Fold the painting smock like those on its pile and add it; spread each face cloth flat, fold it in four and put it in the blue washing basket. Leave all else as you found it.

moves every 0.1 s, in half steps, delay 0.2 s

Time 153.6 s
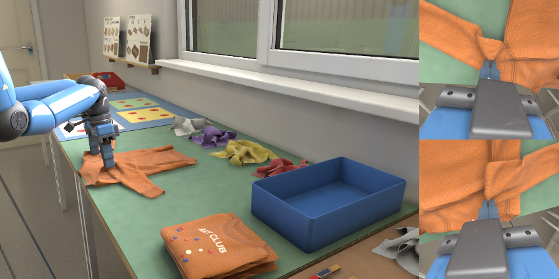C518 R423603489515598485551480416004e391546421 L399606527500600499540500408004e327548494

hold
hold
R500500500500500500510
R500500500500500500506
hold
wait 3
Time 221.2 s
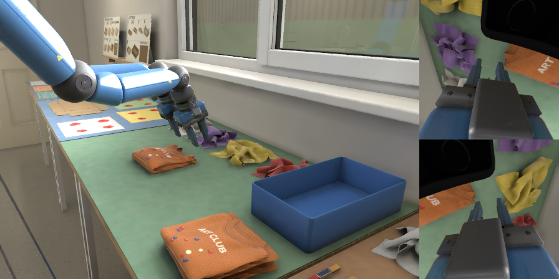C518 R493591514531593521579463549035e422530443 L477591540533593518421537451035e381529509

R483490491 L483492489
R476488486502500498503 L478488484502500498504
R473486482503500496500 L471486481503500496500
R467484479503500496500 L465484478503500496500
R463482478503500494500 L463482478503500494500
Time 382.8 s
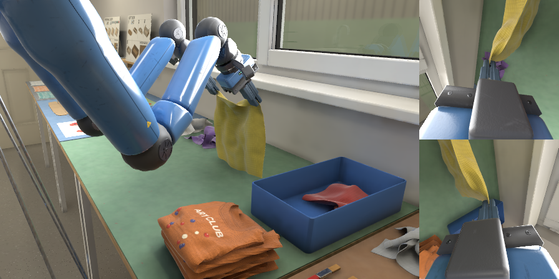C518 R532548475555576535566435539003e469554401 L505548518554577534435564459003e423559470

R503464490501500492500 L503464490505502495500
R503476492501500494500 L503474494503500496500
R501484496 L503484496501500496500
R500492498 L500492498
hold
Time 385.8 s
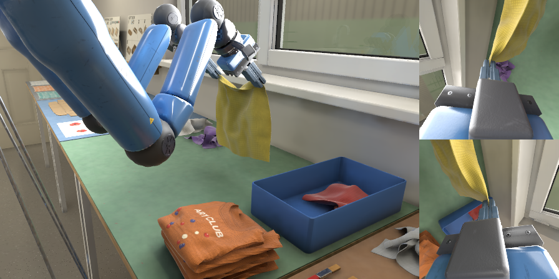C518 R533536472560571537560429537003e470552402 L506537515560571537440570462003e427557470

R496522489 L490520500500500498500
R494526489 L490522498
R493528491 L488526496
R489530490 L487528494
R483532489 L483530491
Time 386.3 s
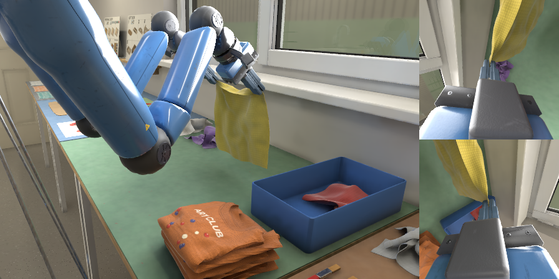C518 R532541469560571537560429537003e468555399 L504542515560571537440571463003e422560468

R478532486 L478532486
R472536484 L474534484
R469540481 L470538481
R467540479 L467540479
R465542478 L465542476
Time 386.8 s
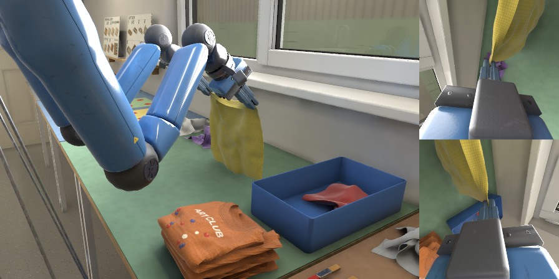C518 R527551466560571537560429537003e462560391 L499551512560571537440571463003e413564463

R465542478 L465544478
R465542476 L463544478
R465542478 L463542478
R463544478 L465542478
R465544478 L465542478
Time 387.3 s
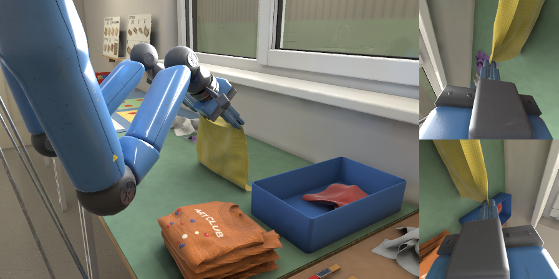C518 R518562460560571537560429537003e454566379 L489562506560571537440571463003e397568455

R463544478500498502500 L465544476500500502500
R463544476 L463546476
R463544476500500502500 L461546476500500502500
R461546476 L461544476
R459546476497500504500 L461544476498500502500
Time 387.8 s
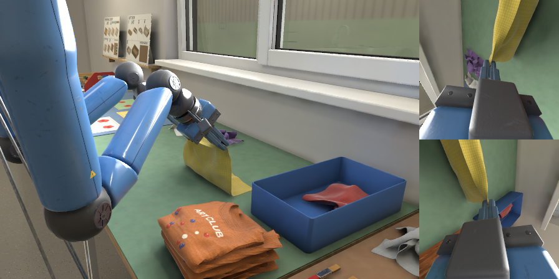C518 R508575454560571537560430538003e446569366 L479575500559571537439570463003e381569446

R461544476 L459544476497500504500
R461542476497500504500 L461542476497500504500
R461542476497500506500 L461542476497500504500
R461542476497500506500 L461542476497502506500
R459542476497500506500 L459542476497502506500
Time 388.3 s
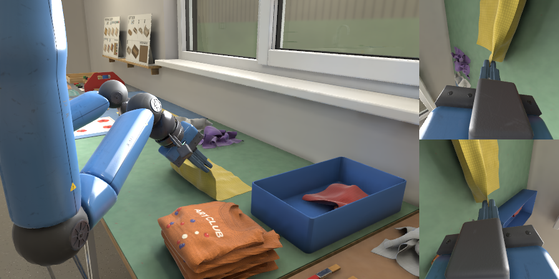C518 R497587447558573536562432539003e442569353 L468587493558573536438568461003e365566439

R460540474497500506500 L459540476497500506500
R460538474497500508500 L459538476497500506500
R463534478495500507500 L463534476495500507500
R467528481495500507500 L467528479495500507500
R469520481495500507500 L470522481495500507500
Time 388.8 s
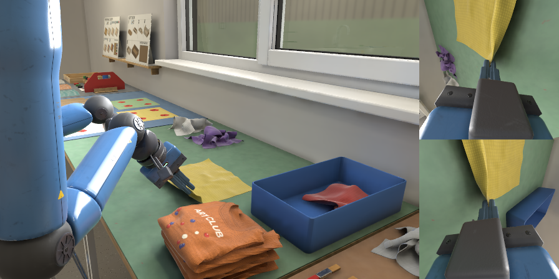C518 R486598440554577534566437540003e440568343 L457598486554577534434564460003e353561434

R470516481497500508500 L472516482497500508500
R474514484497500508500 L474512484497500508500
R478512486495498505500 L476510486495500505500
R483508489497500504500 L481510489497500506500
R489504492497500504500 L489506492497500504500
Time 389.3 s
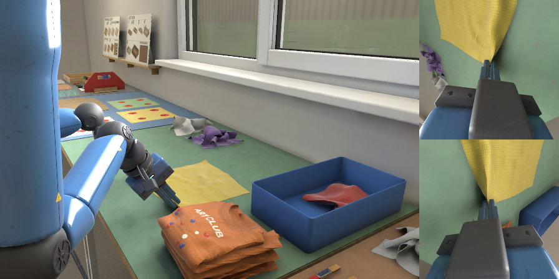C518 R477604435548582530570443543003e441567338 L449604481548582530430557458003e347558432

R494502497 L494502497
L498500500
R500500500
hold
hold
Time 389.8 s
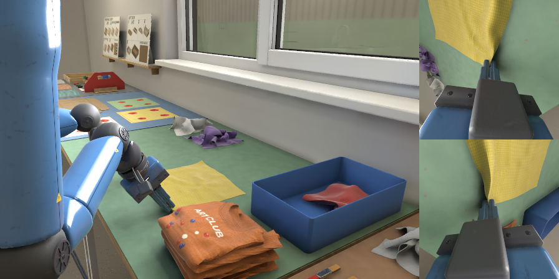C518 R474606433546584529571445544003e441567337 L446606479546584529429554456003e345557432

R500500500499500504500 L500500500497500504500
R498500500495500509500 L500500500495500509500
R498502498489500517500 L498502500491500517500
R500504498486500522500 L498504500486500522500
R500504498484502526500 L498504500484500526500
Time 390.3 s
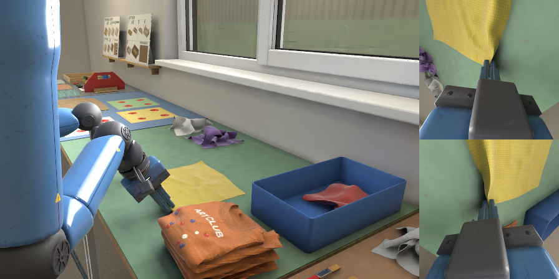C518 R474606433544586527573449545003e441567338 L446606479544586527427551455003e347558432

R498504498484502528500 L498504500482500528500
R496504497484500528500 L496504499484500528500
R497504495484500524500 L496502499484500526500
R499504496487500520500 L496502499487500520500
R498502498492500515511 L498502500492500515512
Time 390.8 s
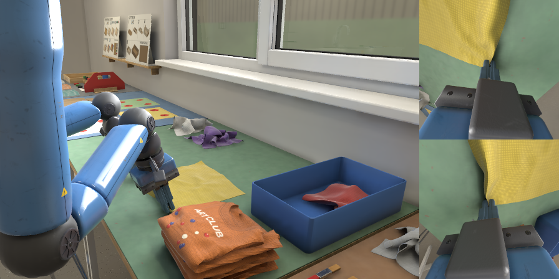C518 R474607432521597514582474551004e441569349 L445607479522597514418526450003e361565437

R496500497495500509500 L496500497495500509500
R496500497495500505526 L496498497497500506527
R496500497 L496498499497500504500
R498500498500500502500 L496500499497500504500
R498500498500500502500
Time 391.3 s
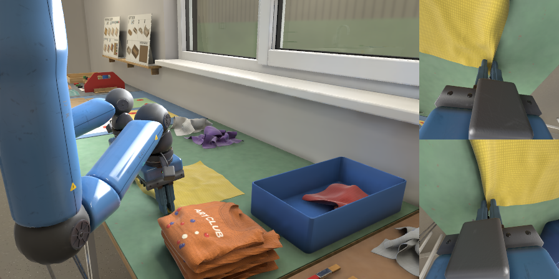C518 R473607432509599506585489552016e442569355 L444607479510599506415511448018e369567440

hold
hold
L498498498500500500485
L496498497500500500470
hold
L498500498
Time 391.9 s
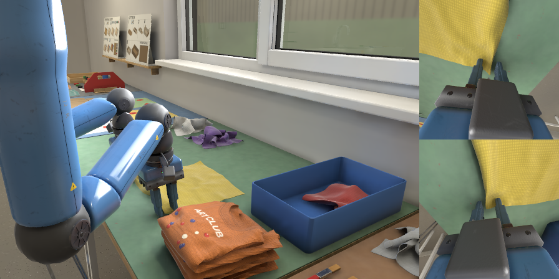C518 R473607431508600505585491552030e442569355 L444607479508600505415509448030e370567440

hold
L500498500
hold
hold
hold
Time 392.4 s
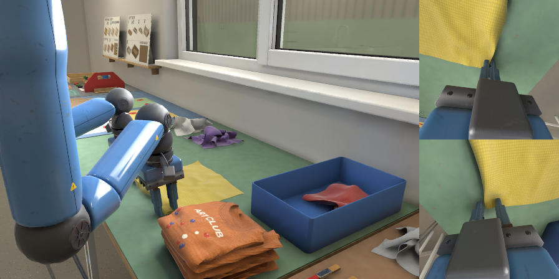C518 R473607431508600505585491552030e442569355 L443607478508600505415509448002e369567440

hold
R500500500
R500502500500500500493
hold
R500500500
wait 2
R500500500
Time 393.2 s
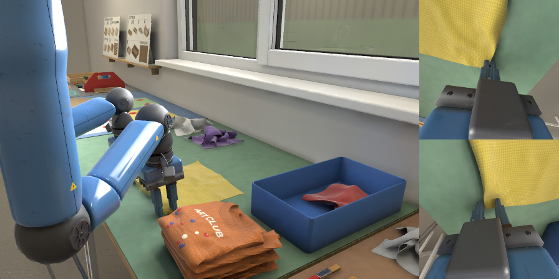C518 R473608431508600505585491552023e442569355 L443607478508600505415509448002e369567440

R500502500
hold
hold
R500502500
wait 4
R500504500
hold
R500502500 L500500500
hold
hold
R500504500500500500497
R500502500500500500490
R500502500500500500490
R500504500500500500490
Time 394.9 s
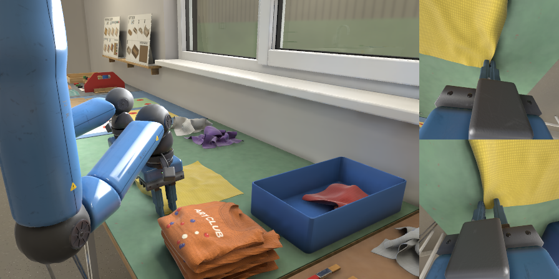C518 R473608431508600505585491552023e442569355 L443607478508600505415509448002e369567440

R500502500500500500508
hold
hold
hold
hold
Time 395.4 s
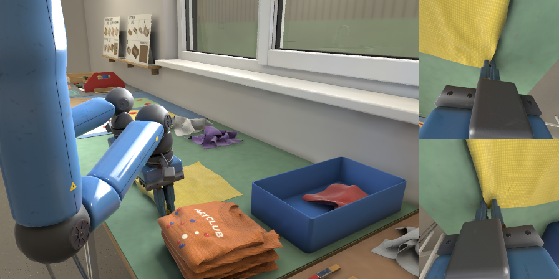C518 R473608431508600505585491552013e442569355 L443607478508600505415509448002e369567440

R500504498500500500493
hold
R500502498
hold
R500504500500500500493
hold
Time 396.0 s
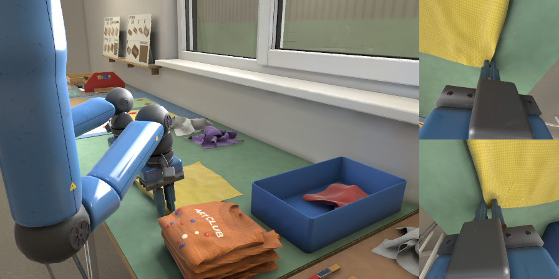C518 R473608431508600505585491552015e442569355 L443607478508600505415509448002e369567440

hold
hold
R500504500500500500495
R500502500500500500495
hold
hold
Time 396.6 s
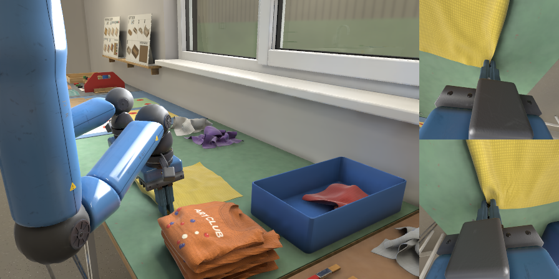C518 R473608431508600506585490552008e442569355 L443607478508600505415509448002e369567440

R502504500
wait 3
R500502500503500496500 L502498500503500496500
R502500500505500491500 L502496502505500491500
R504494501508500485500 L504492503511500483500
R506488501514500478500 L506490503516500476500
R506488501516500472500 L505488505518500472500
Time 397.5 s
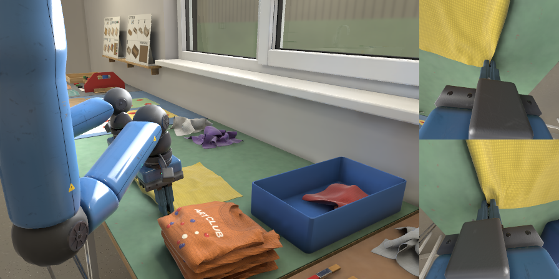C518 R473608431511599508584486552007e442569354 L443607478511599507415513448002e367567439

R506486503519500469500 L505486505519500469500
R508482503519500467500 L507484505519500467500
R508482501519500469500 L507484507519500467500
R506482503518500472500 L505488507519498470500
R506486503516500474500 L505488505516498474500
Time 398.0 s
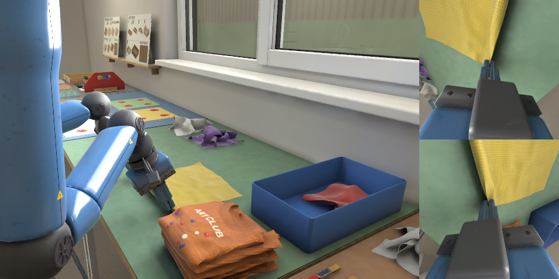C518 R475605432534592521578461548003e440568342 L445604480534592521422540452002e352561433

R504490501511500481500 L506490503511500481500
R502492500508500489506 L502492502508500487510
R502496500505500495500 L500496502505500495506
R500498498500500498512 L500498500502500498512
R498498498 L498498498
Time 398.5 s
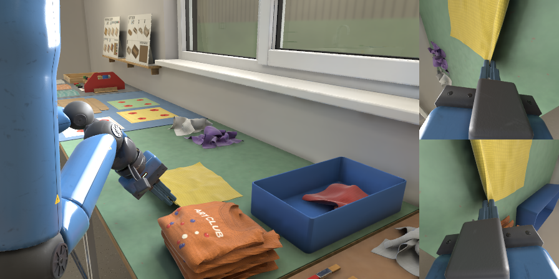C518 R476601432553578533567438541003e442566334 L446600481553578533434563459002e341555430

R496498499500500500507 L496498497500500500517
R496498497 L496498499
R494498497 L494498497
R493498495 L493498495498500502500
R491498493497500504500 L491498495
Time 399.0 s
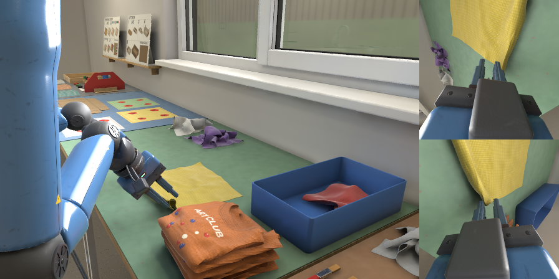C518 R475600432554577533566436540022e443566333 L446600481555576534435564460022e340554430

R487498490495500505500 L487498494497500506500
R483498489495500507500 L485498492495500507500
R482498487495500509500 L483498489495500507500
R482498485494500511500 L483498491495500509500
R484498487494500511500 L483498491495500509500
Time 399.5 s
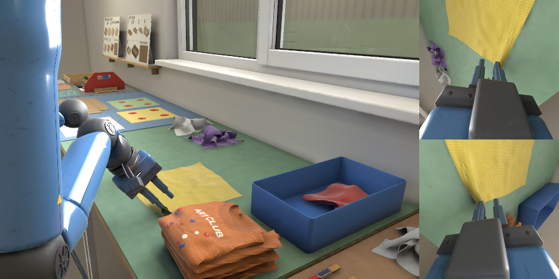C518 R472599430551580531568440542022e443566333 L442599479552579532433561458022e339553429

R486498488495500509500 L485498492495500507500
R489498492495500505500 L489498494497500506500
R493498495497500504500 L492500497497500504500
R496500497
hold
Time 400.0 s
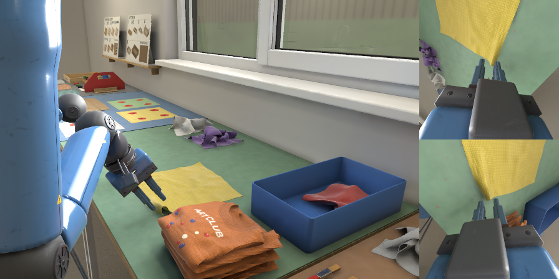C518 R468599426544585527573448545022e443566332 L438599477546584529429554456022e338552428

hold
hold
R504500503498500502503 L506500503499500504503
R509498505497502506505 L511498506497502508504
R517498509495502509500 L519498509495504509500
R523500512492504513506 L526502512492504513506
